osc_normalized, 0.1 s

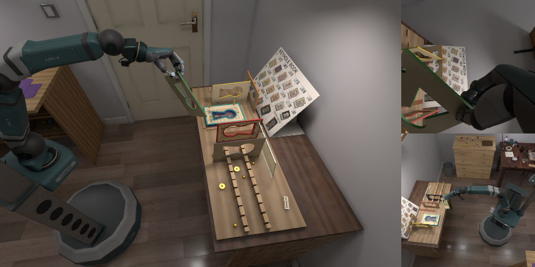R 445 -536 382, -3 -64 -77, 92 -32 23, 0, tips 15 40 124, 24 54 125, 5 54 125. Base. Camera -102 -868 811, 58 26 -77, 39 -92 -2

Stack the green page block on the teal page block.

[0.038, -0.035, -0.054, -0.032, -0.105, -0.027, 1.00, 0.000, 0.000, 0.000, 0.000, 0.000, 0.000, 0.000, 0.000, 0.000, 0.000, 0.000, 0.000]
